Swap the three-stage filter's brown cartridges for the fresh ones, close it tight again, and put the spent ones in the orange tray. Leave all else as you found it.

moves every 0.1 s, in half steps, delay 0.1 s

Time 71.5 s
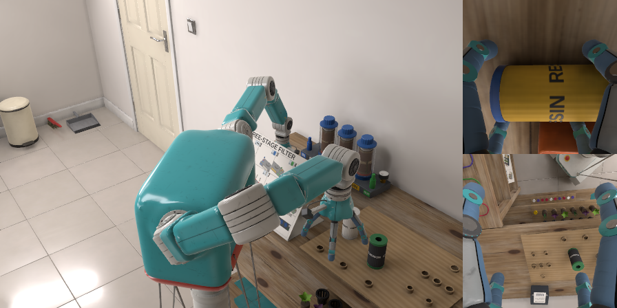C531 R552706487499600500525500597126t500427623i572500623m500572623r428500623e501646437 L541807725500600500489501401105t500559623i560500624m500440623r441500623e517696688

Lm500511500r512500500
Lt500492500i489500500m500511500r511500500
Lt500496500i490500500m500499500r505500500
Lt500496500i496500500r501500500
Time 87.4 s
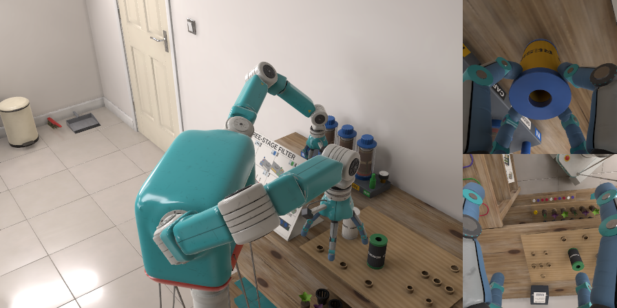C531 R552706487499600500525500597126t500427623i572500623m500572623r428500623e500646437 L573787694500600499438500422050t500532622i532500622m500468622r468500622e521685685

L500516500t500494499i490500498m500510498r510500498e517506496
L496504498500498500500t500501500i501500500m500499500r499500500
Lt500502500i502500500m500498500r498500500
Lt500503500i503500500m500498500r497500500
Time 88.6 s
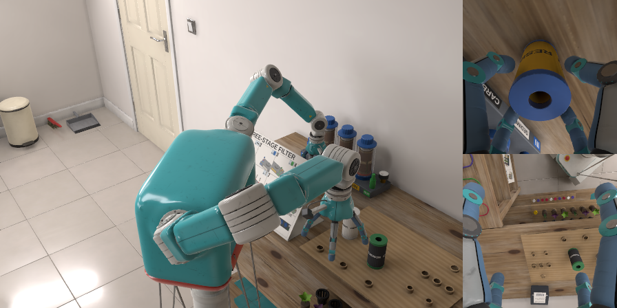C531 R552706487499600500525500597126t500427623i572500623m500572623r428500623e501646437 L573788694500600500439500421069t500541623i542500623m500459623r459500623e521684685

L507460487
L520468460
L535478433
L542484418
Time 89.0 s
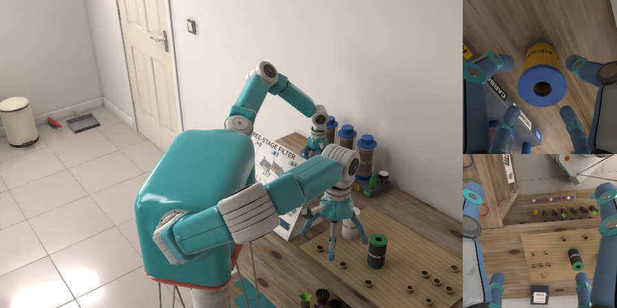C531 R552706487499600500525500597126t500427623i572500623m500572623r428500623e501646437 L576781688500600500439500421070t500542623i542500623m500459623r458500623e520683684

L545486410
L545488408
L545488408
L541488406
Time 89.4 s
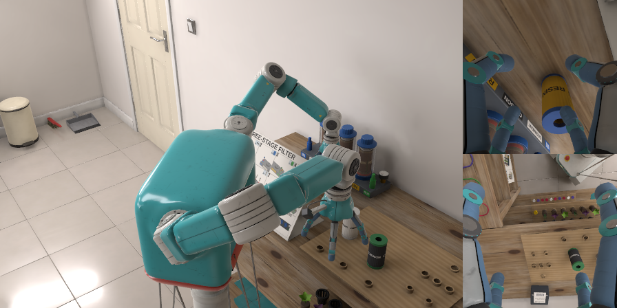C531 R552706487499600500525500597126t500427623i572500623m500572623r428500623e501646437 L586779669500600500438500421070t500542623i542500623m500459623r458500623e529684681

L540490405e555500467
L538492405e558498462
L534490405
L532492403
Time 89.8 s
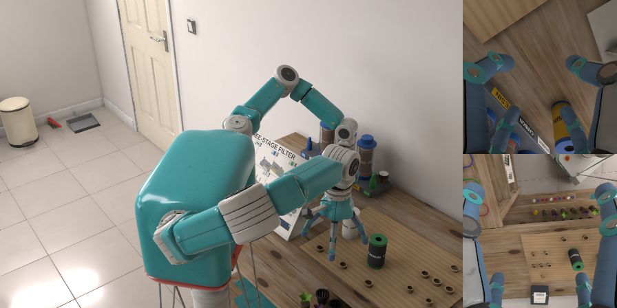C531 R552706487499600500525500597126t500427623i572500623m500572623r428500623e500646437 L594777648500600500438500421070t500542623i542500623m500459623r458500623e541684673

L530492400500500498500
L526492400
L520492399
L518494399e550500441
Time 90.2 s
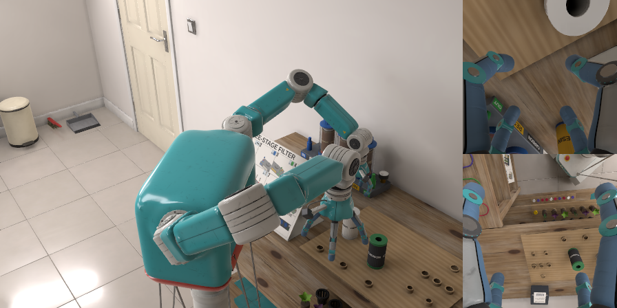C531 R552706487499600500525500597126t500427623i572500623m500572623r428500623e500646437 L601776626500600500438500421070t500542623i542500623m500459623r458500623e553685662

L518494399
L514494397
L512494397
L510494398
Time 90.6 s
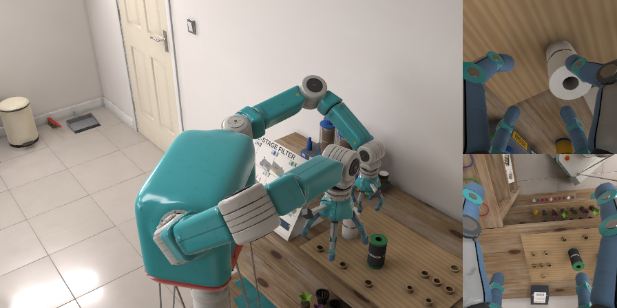C531 R552706487499600500525500597126t500427623i572500623m500572623r428500623e500646437 L604775604500600500438500421070t500542623i542500623m500459623r458500623e563686648

L508494398
L506496400e530506423
L503496410
L501496428
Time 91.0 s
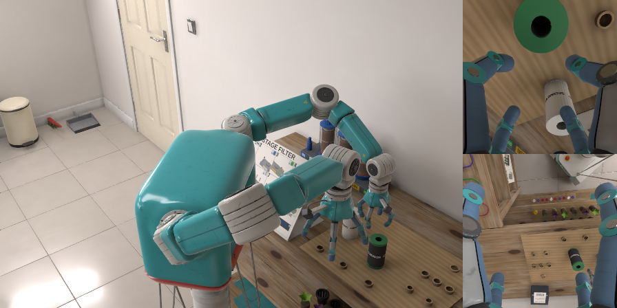C531 R552706487499600500525500597126t500427623i572500623m500572623r428500623e500646437 L606775582499600500438500421070t500542623i542500623m500459623r458500623e569688632

L500496456
L500496482
hold
hold
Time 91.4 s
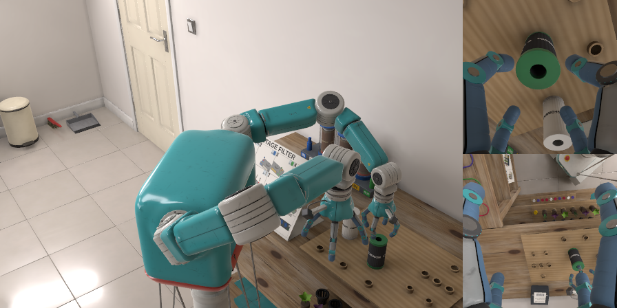C531 R552706487499600500525500597126t500427623i572500623m500572623r428500623e500646437 L607775573500600500438500421070t500542623i542500623m500459623r458500623e570689627

hold
L502522502
L504546502
L502552502
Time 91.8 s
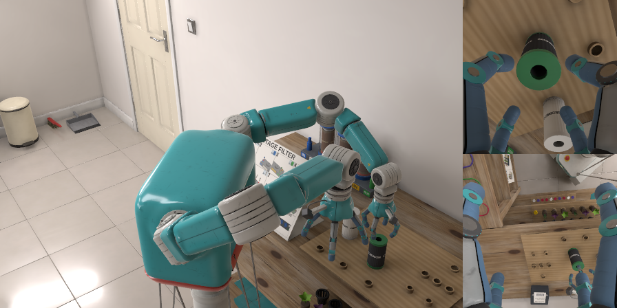C531 R552706487499600500525500597126t500427623i572500623m500572623r428500623e500646437 L607779574499600500438500421070t500542623i542500623m500459623r458500623e571692626

L500544502t500496500i496500500m500504501r504500501
L498530500t500489500i489500500m500511501r511500501
L498518502t500490498i486500497m500514498r514500498
Lt500497500i497500500m500502500r502500500
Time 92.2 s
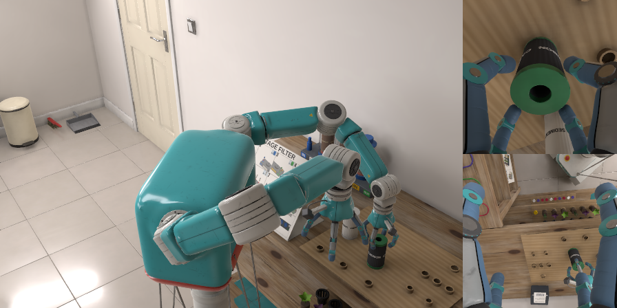C531 R552706487499600500525500597126t500427623i572500623m500572623r428500623e500646437 L607787574499600500438500421057t500535624i536500624m500465624r464500624e572697625

Lt500495499i494500499m500506499r506500499
L498500500t500482495i476500492m500524492r524500492
Lt500470487i460500479m500540479r540500479
Lt500466482i455500472m500545472r544500472
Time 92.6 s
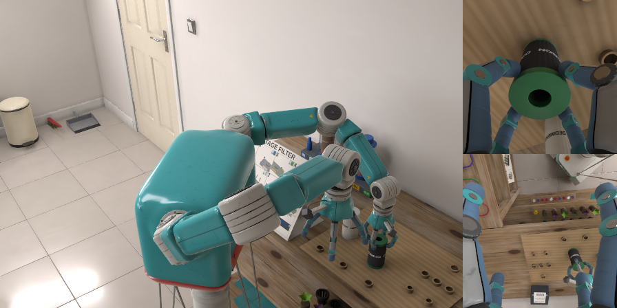C531 R552706487499600500525500597126t500427623i572500623m500572623r428500623e500646437 L607788574500600500438500421052t500533623i533500623m500467623r467500623e572697625

Lt500469484i459500476m500541476r540500476
L498496500t500473488i463500481m500536481r535500482
L498486500t500475489i465500483m500534483r532500484
L500472502t500476490i466500484m500533484r531500485
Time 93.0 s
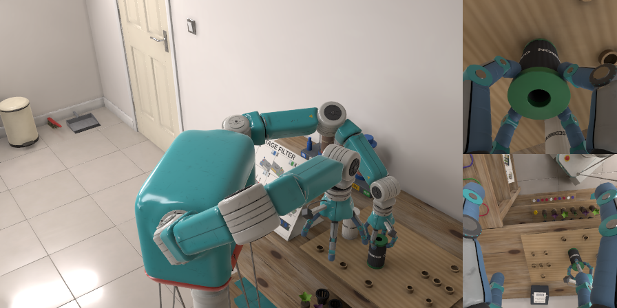C531 R552706487499600500525500597126t500427623i572500623m500572623r428500623e500646437 L607788574500600500438500421051t500532623i534500623m500468623r469500622e572697625

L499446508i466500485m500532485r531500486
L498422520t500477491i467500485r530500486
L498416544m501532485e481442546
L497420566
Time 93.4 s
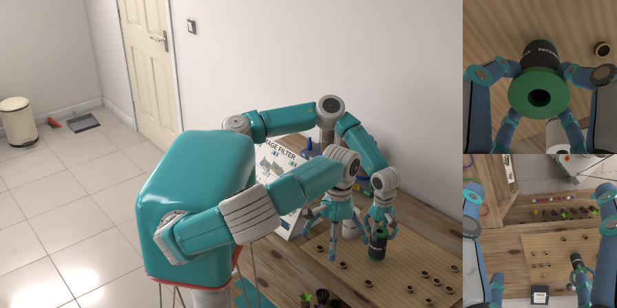C531 R552706487499600500525500597126t500427623i572500623m500572623r428500623e501646437 L607776577500600500438500421051t500533623i534500623m500468623r469500622e569687631

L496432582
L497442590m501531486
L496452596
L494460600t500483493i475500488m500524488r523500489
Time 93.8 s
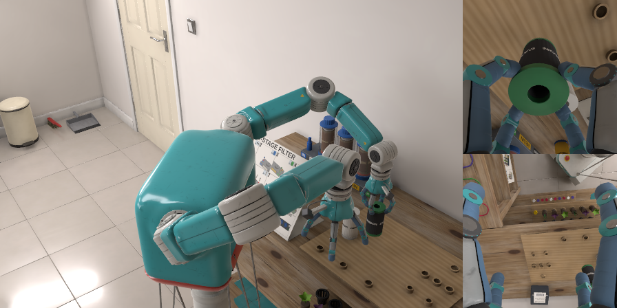C531 R552706487499600500525500597126t500427623i572500623m500572623r428500623e501646437 L607762595500600500438500421017t500517618i514500616m500487616r487500616e561680647

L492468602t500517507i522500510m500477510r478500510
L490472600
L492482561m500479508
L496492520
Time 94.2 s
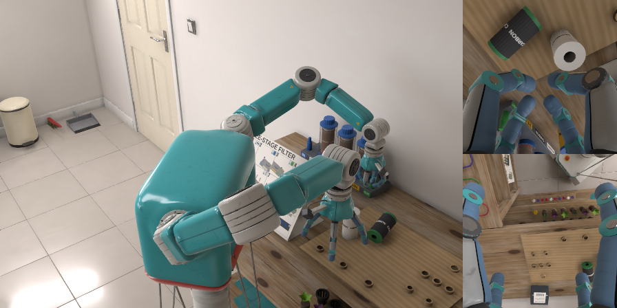C531 R552706487499600500525500597126t500427623i572500623m500572623r428500623e501646437 L606756616500600500438500421039t500527622i524500622m500475622r476500622e553678660

Li504500501r496500501
Lt500502500i503500500m500497500r497500500
L510506499500494500500t500505500i505500500m500495500r495500500
L525516494500484500500t500502500i502500500m500498500r498500500
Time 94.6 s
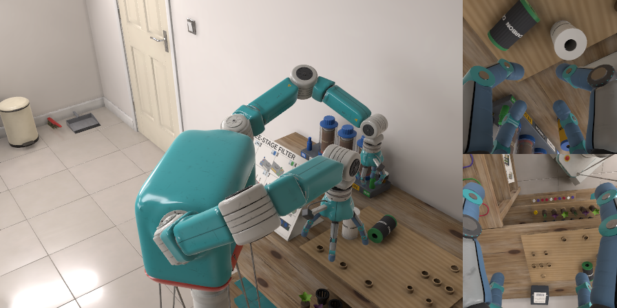C531 R552706487499600500525500597126t500427623i572500623m500572623r428500623e501646437 L606756617500600500439500421049t500531623i531500623m500469623r469500623e553678659

L533524489500476500500t500507500i508500500m500493500r492500500
L537528490500476500500t500502500i503500500m500498500r497500500
L533530491500476500500t500509500i510500500m500490500r490500500
L529532493500474498500t500502500i502500500m500497500r498500500
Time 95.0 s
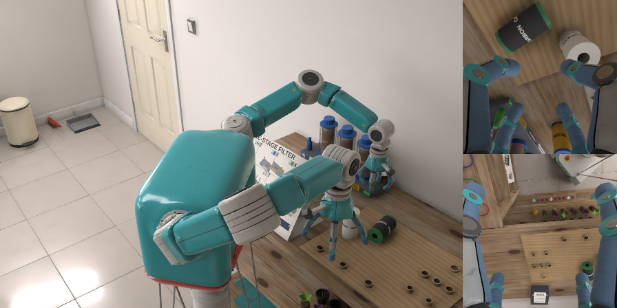C531 R552706487499600500525500597126t500427623i572500623m500572623r428500623e500646437 L614762615499600500453500412059t500537623i536500623m500464623r464500623e559683653

L525536494500474498500t500509500i509500500m500490500r491500500
L520538496500474498500t500502500i502500500m500498500r498500500
L516542498500472498500t500509500i510500500m500491500r490500500
L514546497500472498500t500502500i502500500m500498500r498500500
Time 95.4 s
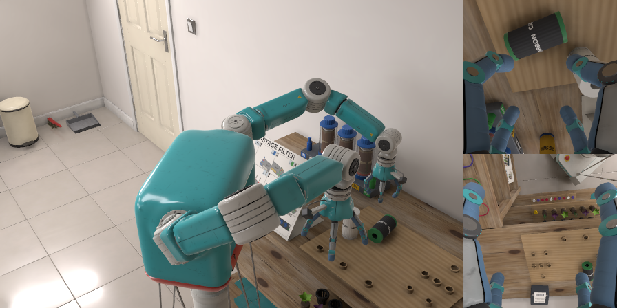C531 R552706487499600500525500597126t500427623i572500623m500572623r428500623e500646437 L619770613500600500471500404073t500543623i543500623m500457623r457500623e563689648

L512550497500472500500t500509500i509500500m500491500r491500500
L510552497500472500500t500506500i502500500m500498500r498500500
L508552499500472498500t500509500i510500500m500491500r490500500
L504550500500476498500t500510500i511500500m500489500r488500500
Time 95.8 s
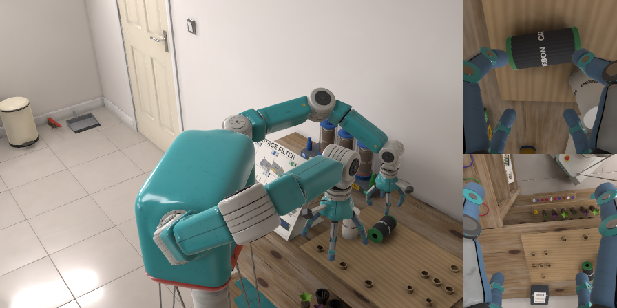C531 R552706487499600500525500597126t500427623i572500623m500572623r428500623e500646437 L622782613499600500493500400088t500552623i549500623m500451623r451500623e566696643

L500532500500484500500i510500500
L498510500t500504500
Lr498500500
hold
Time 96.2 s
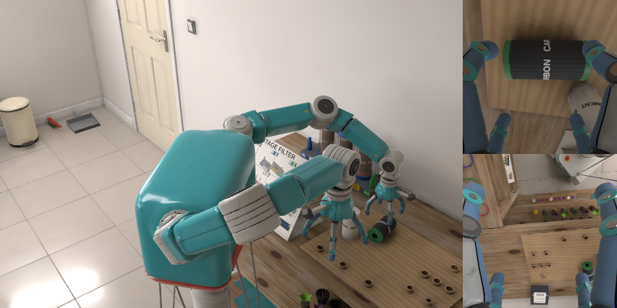C531 R552706487499600500525500597126t500427623i572500623m500572623r428500623e500646437 L623788612499600500503500400107t500560623i560500623m500440623r440500623e567699642

hold
hold
L502526498e506514484
L504554496500502498500
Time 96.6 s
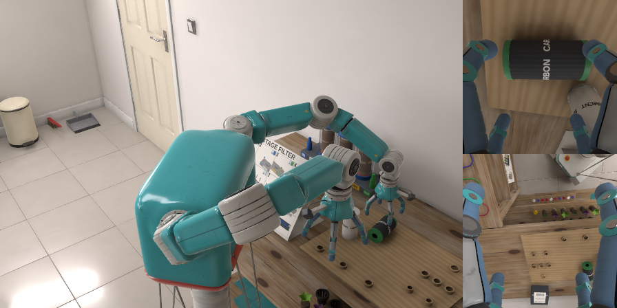C531 R552706487499600500525500597126t500427623i572500623m500572623r428500623e501646437 L623789613500600500503500400107t500560623i560500623m500440623r439500623e567700641

L502566496
L500562500t500499500r501500500
L498546502
L498526500t500495500i496500500m500503500r504500500
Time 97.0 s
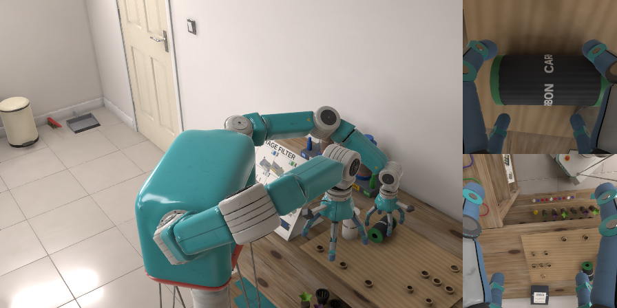C531 R552706487499600500525500597126t500427623i572500623m500572623r428500623e501646437 L624803612500600501502501400106t500560623i560500623m500440623r439500623e568710636

L498510500498502500500t500488500i488500500m500511500r511500500
Lm500511500r512500500
L498498502500500500500i489500500m500511500r511500500
L498496500t500507500i499500500m500501500r501500500
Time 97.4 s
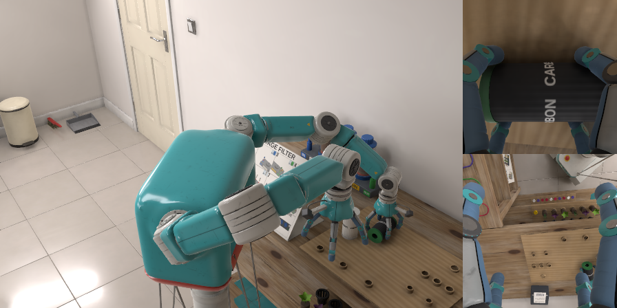C531 R552706487499600500525500597126t500427623i572500623m500572623r428500623e501646437 L624806612500600500501500400086t500549623i550500623m500449623r450500623e568712636

Lt500495500i484500498m500516498r515500498
Lt500478497i464500491m500536491r536500491
Lt500462490i449500477m500551478r550500478
Li449500477m500549478
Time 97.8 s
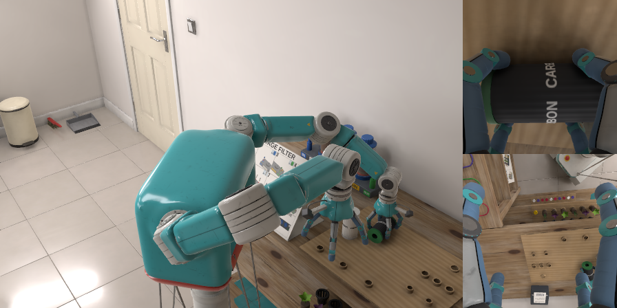C531 R552706487499600500525500597126t500427623i572500623m500572623r428500623e501646437 L624806612500600500501500400079t500548623i546500623m500455623r457500623e568711636

Lr546500479
Lt500468491i452500479m500547480r545500480
Lt500470493i454500481m500545482r543500482
Lt500471493i455500482m500544483r542500483
Lt500472494i456500483m500543484r541500484
hold
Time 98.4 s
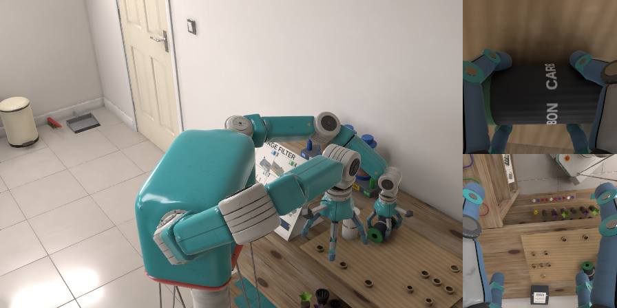C531 R552706487499600500525500597126t500427623i572500623m500572623r428500623e501646437 L624806612500600500501500400077t500547623i545500623m500456623r458500623e568711636

Lr540500484
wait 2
L496468498502500498500
L497442492504504496500
L494426481507510491500
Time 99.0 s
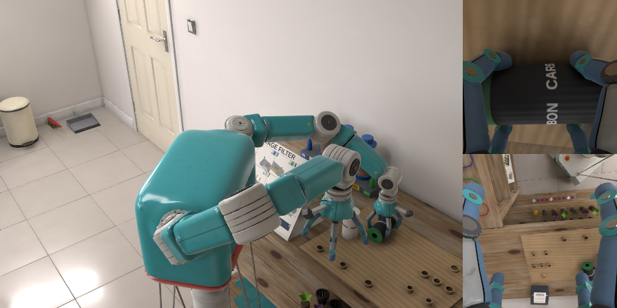C531 R552706487499600500525501597126t500427623i572500623m500572623r428500623e501646437 L624802612501600501501501400077t500547623i545500623m500456623r458500623e568706637

L491422469511516487500
L492430461516520481500
L492446457518522480500
L492458455516520477500
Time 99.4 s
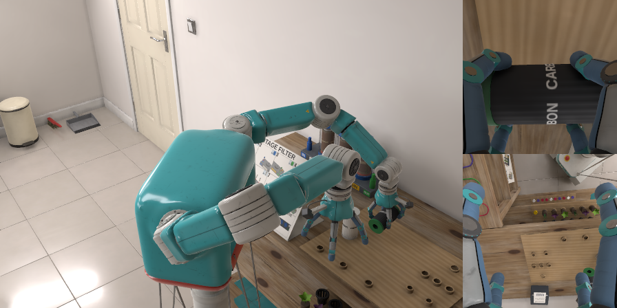C531 R552706487499600500525500597126t500427623i572500623m500572623r428500623e501646437 L622787605513599510489511401077t500547623i545500623m500456623r458500623e568693637

L491464453516520477500
L489470453516520477500e504462462
L487474450515520475500
L485476446513518473500i456499483m501543484r540499484
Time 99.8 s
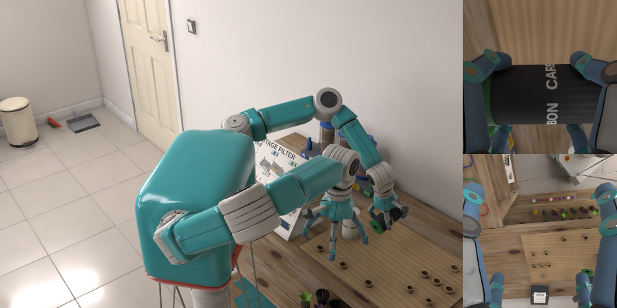C531 R552706487499600500525501597126t500427623i572500623m500572623r428500623e501646437 L621781595532593518477526406077t500547623i545500623m500456623r458500623e569685629

L485478444513516471500i456499483m501543484r540499484
L484482442513516471500i456499483m501543484r540499484
L484484442513516471500i456499483m501543484r540499484
L484486442511516471500i456498483m501543484r540498484
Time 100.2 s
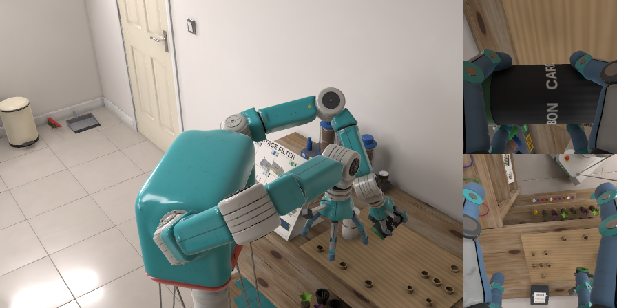C531 R552706487499600500525500597126t500427623i572500623m500572623r428500623e500646437 L618777583553582521473540413077t500547623i545500623m500456623r458500623e570683619

L484490442511516471500i456498483m501543484r540498484
L483494446509516471500i456498483m501543484r540498484
L483496448509514469500i456498483m501543484r540498484
L483502448507514469500i456498483m501543484r540498484
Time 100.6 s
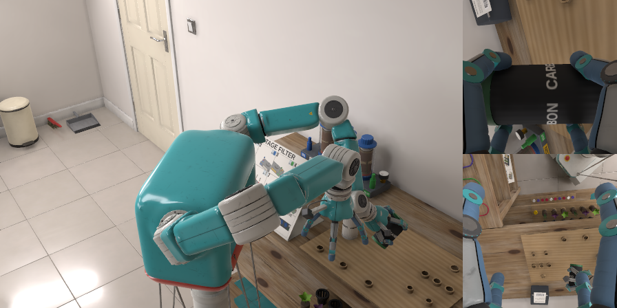C531 R552706487499600500525500597126t500427623i572500623m500572623r428500623e500646437 L616775571572566519473553420077t500547623i545500623m500456623r458500623e571686607

L483506446507516469500i456498483m502543484r540498484
L485510448507514469500i456498483m502543484r540498484
L487514450505512468500i456498483m502543484r540498484
L490518457505510466500i456498483m502543484r540498484
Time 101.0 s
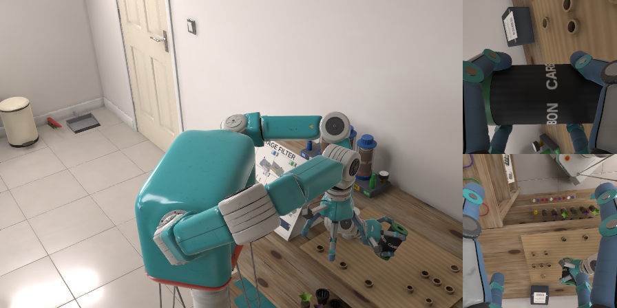C531 R552706487499600500525500597126t500427623i572500623m500572623r428500623e500646437 L613777559588546514479563425077t500547623i545500623m500456623r458500623e570696593

L494522459503506466500i456498483m502543484r540498484
L497536466503504466500i456498483m502543484r540498484
L501546474503502466500i456498483m502543484r540498484
L499548486502500476500i456498483m502543484r540498484
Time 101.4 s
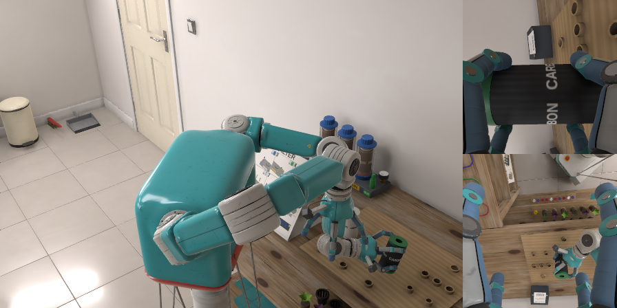C531 R552706487499600500525500597126t500427623i572500623m500572623r428500623e500646437 L613784551597522511493569428077t500547623i545500623m500456623r458500623e565713582

L496542496501500486500i456498483m502543484r540498484
L496524502i456498483m502543484r540498484
L498506502i456498483m502543484r540497484
Li456497483m502543484r540497484
